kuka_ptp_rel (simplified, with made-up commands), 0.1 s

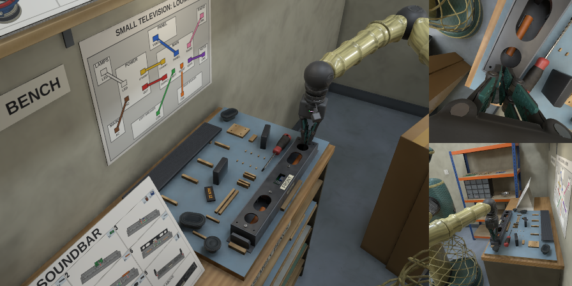R joints 124 77 56 133 95 84 -26, 519 -361 88, 0 0 -100, 98 -19 0, 7. Torso joints 570. Base. Camera 631 727 897, 15 -77 -62, -98 -18 -1

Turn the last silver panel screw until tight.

PTP_REL {A1 -0.84, A2 0.23, A3 1.01, A4 0.17, A5 0.13, A6 0.26, A7 11.13}
GRIP(0.1)
